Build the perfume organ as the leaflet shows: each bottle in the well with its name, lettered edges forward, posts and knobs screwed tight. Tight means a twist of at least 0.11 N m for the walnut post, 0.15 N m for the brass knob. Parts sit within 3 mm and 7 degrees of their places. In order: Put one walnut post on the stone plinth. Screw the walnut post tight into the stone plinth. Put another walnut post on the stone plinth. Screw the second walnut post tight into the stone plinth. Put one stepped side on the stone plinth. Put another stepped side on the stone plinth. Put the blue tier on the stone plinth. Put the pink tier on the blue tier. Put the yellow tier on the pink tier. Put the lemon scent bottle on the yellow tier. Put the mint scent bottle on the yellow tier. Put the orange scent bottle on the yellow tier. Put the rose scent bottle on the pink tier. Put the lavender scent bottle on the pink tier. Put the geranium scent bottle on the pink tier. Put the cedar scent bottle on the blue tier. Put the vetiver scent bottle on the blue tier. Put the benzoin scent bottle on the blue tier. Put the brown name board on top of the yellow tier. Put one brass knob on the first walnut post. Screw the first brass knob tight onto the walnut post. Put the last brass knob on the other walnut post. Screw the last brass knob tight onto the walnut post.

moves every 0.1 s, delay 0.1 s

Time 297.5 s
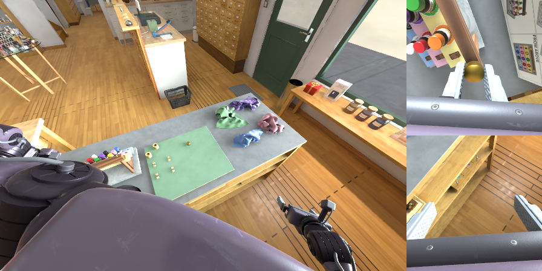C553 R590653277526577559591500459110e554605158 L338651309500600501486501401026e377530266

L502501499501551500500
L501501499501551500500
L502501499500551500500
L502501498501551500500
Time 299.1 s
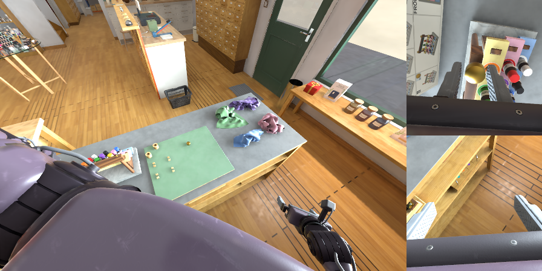C553 R590653277526577559591500459110e554605158 L338651309501600501451500587035e384522284

L501498499
hold
hold
hold
L500499499500478500500
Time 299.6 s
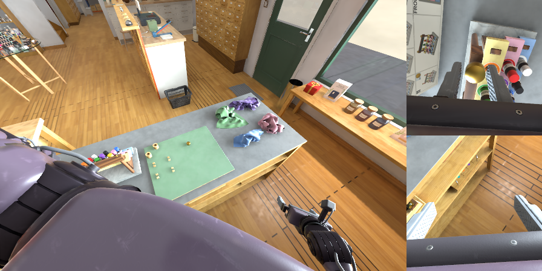C553 R590653277526577559591500459110e554605158 L338651309500600501451500587035e384522284

L500499499500456500500
L501499499500450500500e492504484
L501499499500449500500
L501499499500449500500
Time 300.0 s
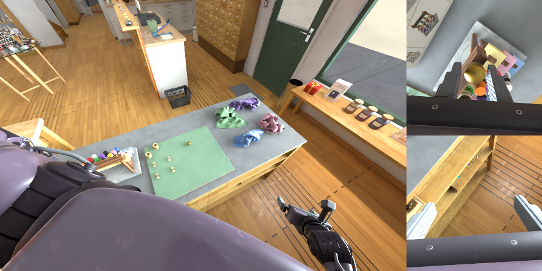C553 R590653277526577559591500459110e554605158 L338651309500600501414500551035e383523280

L500499498499449499500
L500499499500449499500
L501499499500449500500
L501499499499449500500
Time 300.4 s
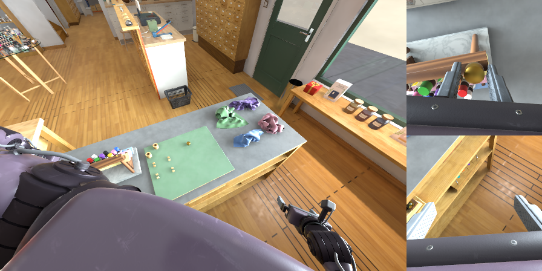C553 R590653277526577559591500459110e554605158 L338651309501600501403501474035e380525274

L501499499499449500500
L501499500500449500500e494510486
L501499499500449500500
L500499499500449500500
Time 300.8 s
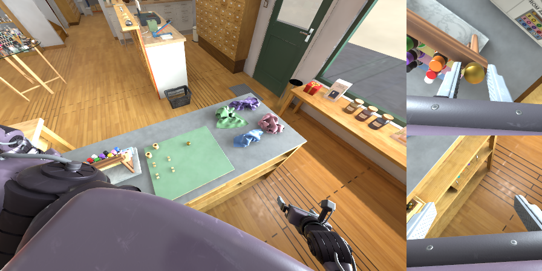C553 R590653277526577559591500459110e554605158 L338651309500600501450501413035e378528268

L500499499500449500500
L501499499500449499500
L501499499500449499500
L500499499499449500500
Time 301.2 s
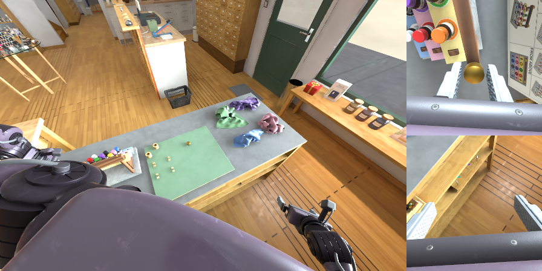C553 R590653277526577559591500459110e554605158 L338651309500600501527501404035e376532264

L500499499499449500500e496514491
L501499499500449499500
L501499500500450499500
L501499499499450500500
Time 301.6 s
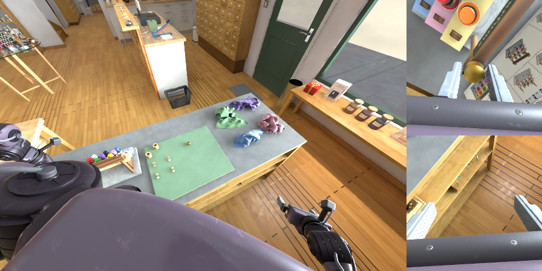C553 R590653277526577559591500459110e554605158 L338651309500600501587500451035e375537259

L501499499500449500500
L501499499500448500500
L501499499500449499500
L501499499500449499500e499515493
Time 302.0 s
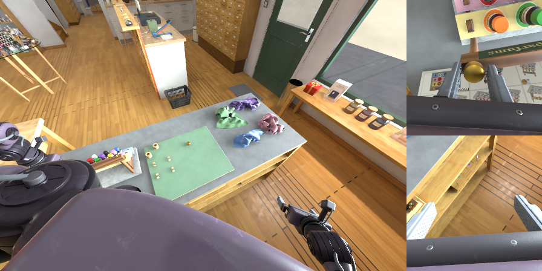C553 R590653277526577559591500459110e554605158 L338651309500600501596500527035e374542255

L500499499500452500465
L501499500500470500500
L501499499500494500500
L501499500500521500500
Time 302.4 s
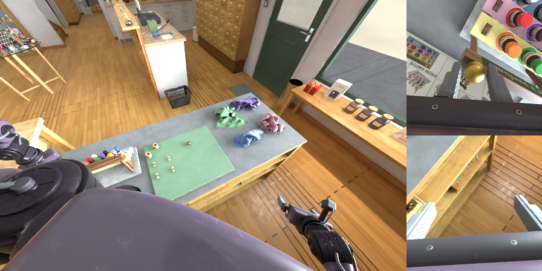C553 R590653277526576559591500459110e554605158 L338650309500600501560499580035e374546253

L501499500500543500500
L501499499500552501500
L501499499500554501500e501489507
L501499499500554500500
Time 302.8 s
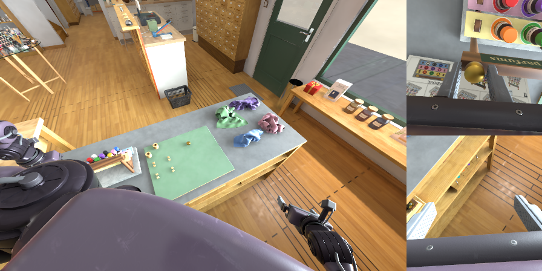C553 R590653277526577559591500459110e554605158 L338650309500600501592500538030e374542255

L501499499501554500500
L501499499501554501500
L501499499500554501500
L501499499500553501500
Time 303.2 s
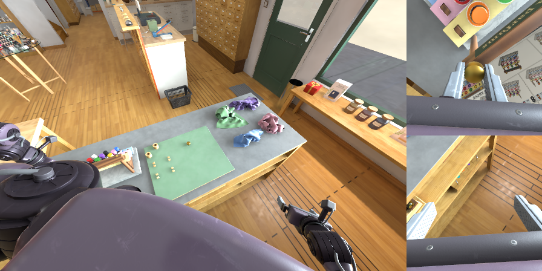C553 R590653277526577559591500459110e554605158 L338651309500600501590500457026e375537259

L501499499501553501500
L501499499501554501500e502493509
L501499499501554501500
L501499499501554501500
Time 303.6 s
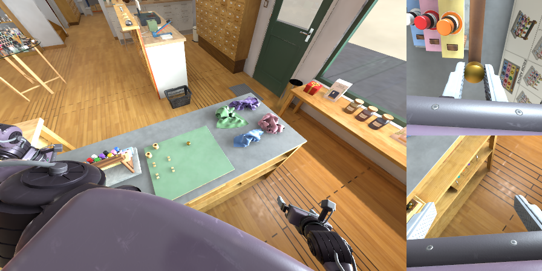C553 R590653277526577559591500459110e554605158 L338651309501600500530500405026e376532263

L501499499501554501500
L501499499501553500500
L501499499501553500500
L501499499501554500500
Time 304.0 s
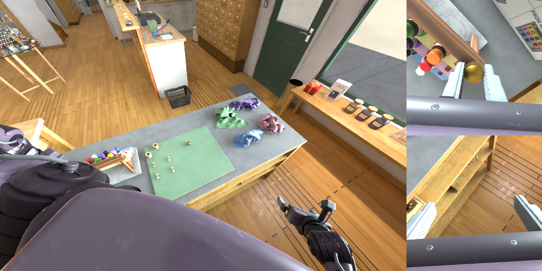C553 R590653277526577559591500459110e554605158 L338651309500600500450500413026e378528269

L501499499501554500500
L501499499501553500500e504496510
L501499499501553500500
L501499499501554500500
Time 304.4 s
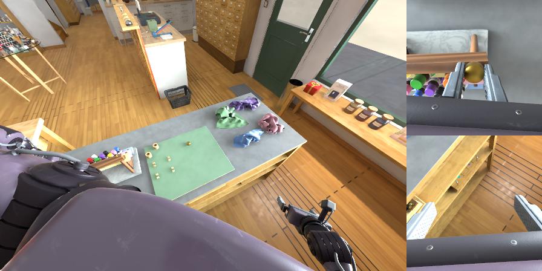C553 R590653277526577559591500459110e554605158 L338651309500600500402500478026e380525274

L501499498501554500500
L501499498501554500500
L501499498500553500500
L501499498500553500500
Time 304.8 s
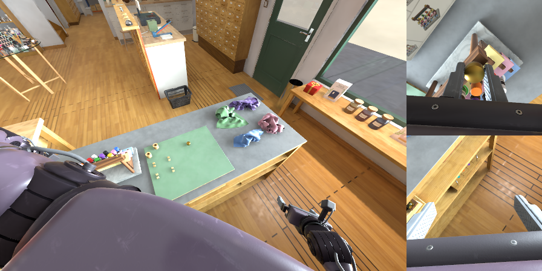C553 R590653277526577559591500459110e554605158 L338651309500600501418500558026e383523281

L501499498501554500500e504500510
L501499498501554501500
L501499498501550501510
L501499498500531500509
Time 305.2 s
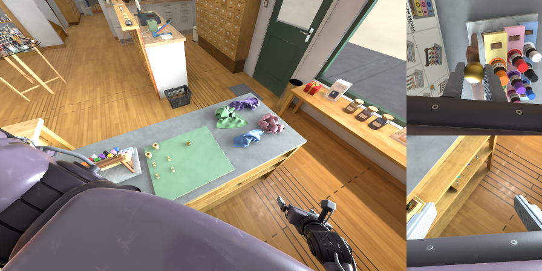C553 R590653277526577559591500459110e554605158 L338651309500600500487500599026e386522286

L501499498500511500500
hold
hold
hold
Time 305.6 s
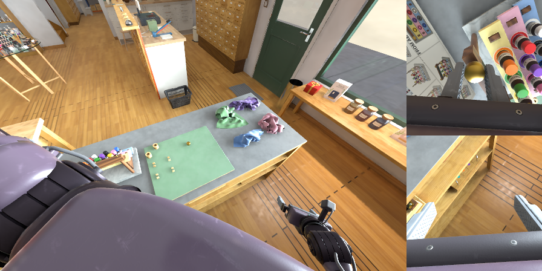C553 R590653277526577559591500459110e554605158 L338651308500600500516500599035e387522288

L500499500
hold
hold
hold
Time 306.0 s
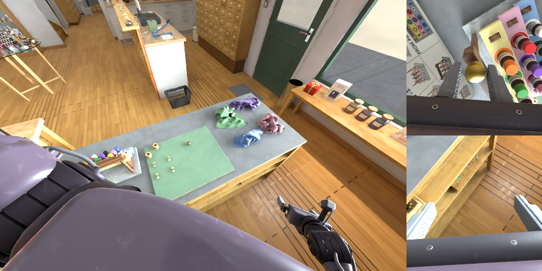C553 R590653277526577559591500459110e554605158 L338651309500600500515500599035e387522289

hold
L501499499500477500500
L501499499500455500500
L501499499500448500500
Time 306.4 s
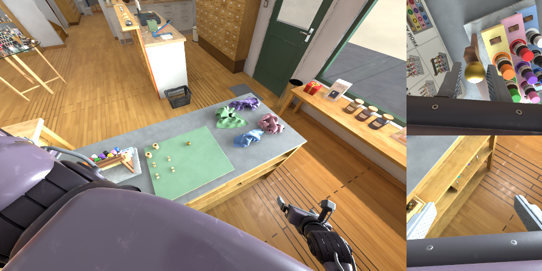C553 R590653277526577559591500459110e554605158 L338651309500600500491500600035e386522288

L500499498500447500500
L500499498500447500500
L500499499500447500500e492504484
L501499499500447500500
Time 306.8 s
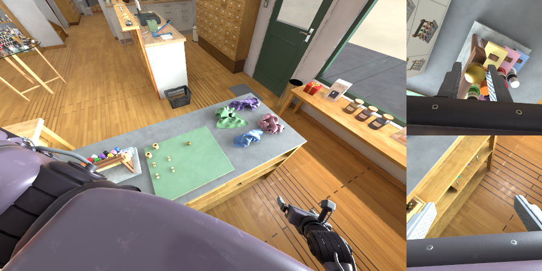C553 R590653277526577559591500459110e554605158 L338651309500600501428500569035e384523282

L501499499500448499500
L500499499500448499500
L501499499500447500500
L501499499499447500500
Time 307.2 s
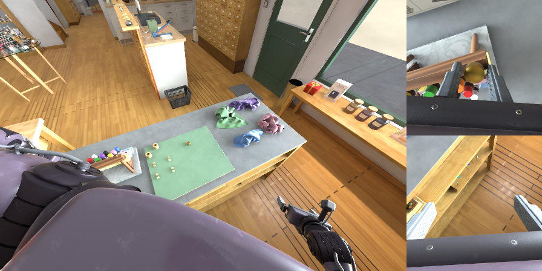C553 R590653277526577559591500459110e554605158 L338651309501600501401501486035e381524276

L501499499499447500500
L500499499500447500500e494509486
L500499499500448500500
L501499499500448499500
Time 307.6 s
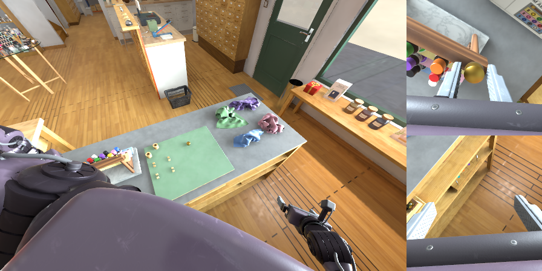C553 R590653277526577559591500459110e554605158 L338651309500600501443501418035e378527270

L501499499500447500500
L501499499499447500500
L501499499500447499500e495513489
L500499499500447500500
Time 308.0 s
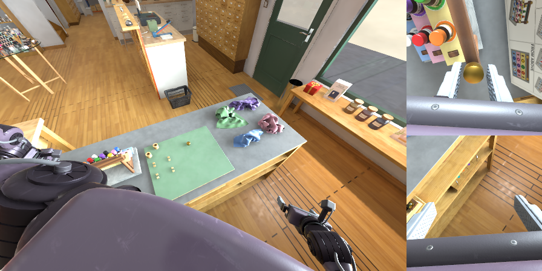C553 R590653277526577559591500459110e554605158 L338651309500600501521501402035e376531265

L501498499500448500500
L501499499499448499500
L500499500500447499500
L501499500500447500500
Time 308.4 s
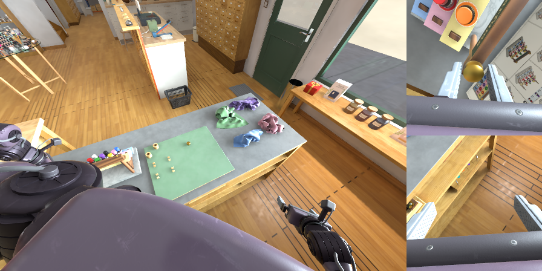C553 R590653277526577559591500459110e554605158 L338651309500600501585500448035e375536260

L501499499499447500500e497516491
L501499499500448499500
L501499499500448499500
L500499499500447499500
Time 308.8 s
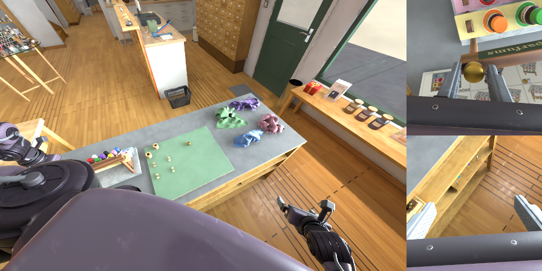C553 R590654277526577559591500459110e554605158 L338652309500600501597499526035e374542255

L501499500500451500465
L501499499500469500500
L501499499500493500500
L501499499500521500500
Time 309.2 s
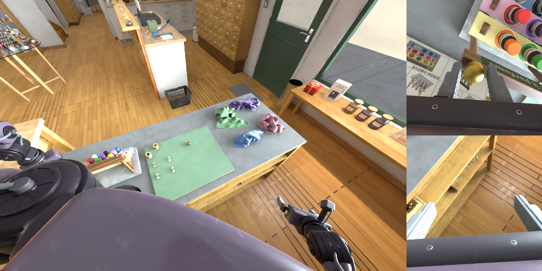C553 R590654277526577559591500459110e554605158 L338652309500600501567499574035e373547253

L501499499500543500500
L501499499500552501500e501489508
L501499499500554501500
L501499499500554501500
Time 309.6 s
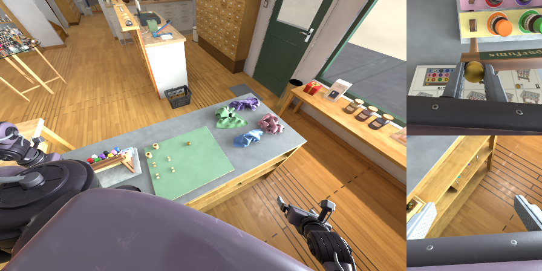C553 R590654277526577559591500459110e554605158 L338651309500600501596499530026e374543255

L501499499501554501500
L501499499501554501500
L501499499500554501500
L501499499500553501500e503490509
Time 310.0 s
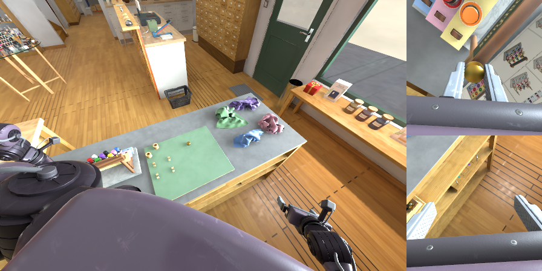C553 R590653277526577559591500459110e554605158 L338651309501600501580500441026e375536259

L501499499501553501500
L501499499501554501500
L501499499501554501500
L501499499501554500500
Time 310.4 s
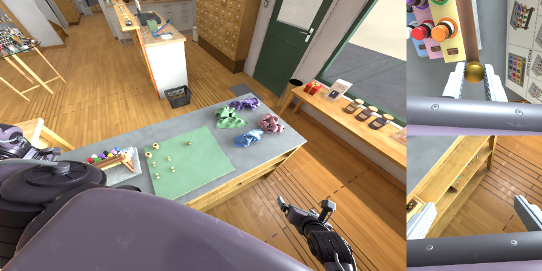C553 R590653277526577559591500459110e554605158 L338651309500600500511500401026e376531264

L501499499501553500500
L501499499501553500500e503494509
L501499499501554500500
L501499499501554500500
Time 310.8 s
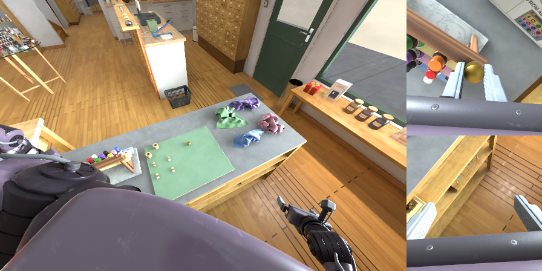C553 R590653277526577559591500459110e554605158 L338651309500600500434500425026e378528269

L501499499501554500500
L501499499501553500500
L501499499501553500500
L501499498501554500500
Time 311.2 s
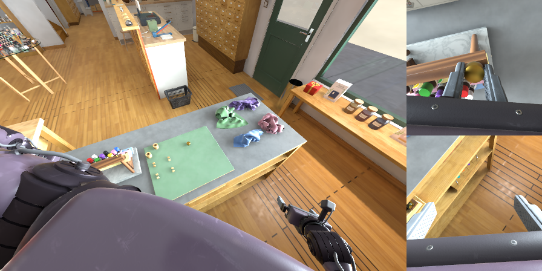C553 R590654277526577559591500459110e554605158 L338651309500600500400500497026e380525275

L501499498501554500500
L501499498501554500500e505498511
L501499498500553501500
L501499498500553501500
